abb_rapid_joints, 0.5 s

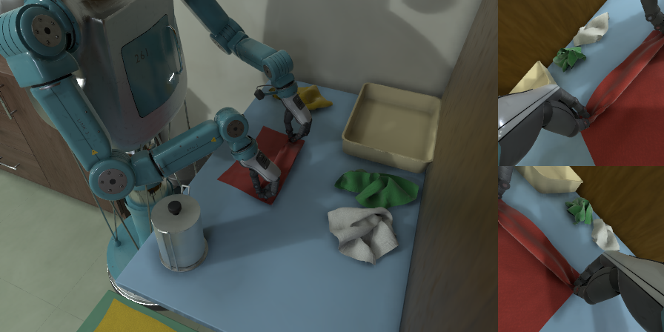R joints 26 11 -45 99 4 -86 45, 439 -69 832, -17 0 -98, 98 0 -17, 0, tips 13 45 122, 18 55 125, 4 54 124. L joints 24 29 -38 103 21 -77 31, 452 177 832, -17 2 -99, -97 16 17, 0, tips 16 -45 123, 23 -56 125, 4 -53 125. Torso joints 368. Base. Camera 661 -713 1582, -26 67 -70, 93 37 0
T_ROB_R: MoveAbsJ [25.5,11.3,-44.5,98.9,3.7,-86.4,45.4], vmax, fine, tool0;
T_ROB_R: g_MoveTo 0.0;
T_ROB_R: Set_thumb [13.2,45.1,122.2];
T_ROB_R: Set_index [18.1,55.1,125.1];
T_ROB_R: Set_middle [4.3,53.9,124.2];
T_ROB_L: MoveAbsJ [24.2,28.5,-37.7,103.0,21.0,-76.7,31.2], vmax, fine, tool0;
T_ROB_L: g_MoveTo 0.0;
T_ROB_L: Set_thumb [15.9,-45.1,122.8];
T_ROB_L: Set_index [23.4,-56.0,125.4];
T_ROB_L: Set_middle [3.6,-53.2,124.5];
Set_torso [367.5];
Set_base [0.0,0.0,0.0];

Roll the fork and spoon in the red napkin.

T_ROB_R: MoveAbsJ [24.8,11.3,-44.8,99.1,3.2,-86.1,45.7], vmax, fine, tool0;
T_ROB_R: Set_thumb [17.7,64.3,113.1];
T_ROB_R: Set_index [19.4,38.5,117.8];
T_ROB_R: Set_middle [4.3,48.6,121.7];
T_ROB_L: MoveAbsJ [23.3,28.8,-37.8,103.5,20.5,-76.3,31.5], vmax, fine, tool0;
T_ROB_L: Set_thumb [17.8,-66.1,112.8];
T_ROB_L: Set_index [20.2,-39.5,118.3];
T_ROB_L: Set_middle [4.3,-46.9,121.4];
